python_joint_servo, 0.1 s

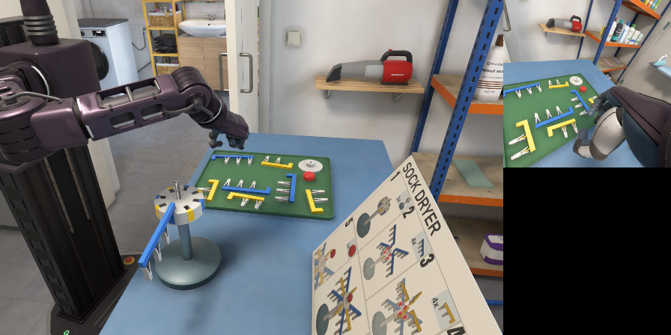R joints 94 37 -85 80 111 -62 3, 553 -54 209, -28 23 -93, 72 70 -4, 12, tips 14 22 90, 14 57 91, 6 37 62, -8 34 55, -18 33 50. Torso joints 661. Base. Camera 827 -669 556, -28 81 -52, 95 33 -1
arm.servo_j([1.634, 0.651, -1.488, 1.404, 1.942, -1.090, 0.055])
arm.gripper.move(0.012)
arm.move_thumb(0.014, 0.022, 0.090)
arm.move_index(0.014, 0.057, 0.091)
arm.move_middle(0.006, 0.037, 0.062)
arm.move_ring(-0.008, 0.034, 0.055)
arm.move_little(-0.018, 0.033, 0.050)
torso.move(0.661)
base.move(0.000, 0.000, 0.000)

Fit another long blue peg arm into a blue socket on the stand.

arm.servo_j([1.546, 0.545, -1.501, 1.394, 1.884, -1.005, -0.306])
arm.move_thumb(0.014, 0.021, 0.090)
arm.move_index(0.014, 0.056, 0.091)
arm.move_little(-0.017, 0.033, 0.050)
torso.move(0.660)
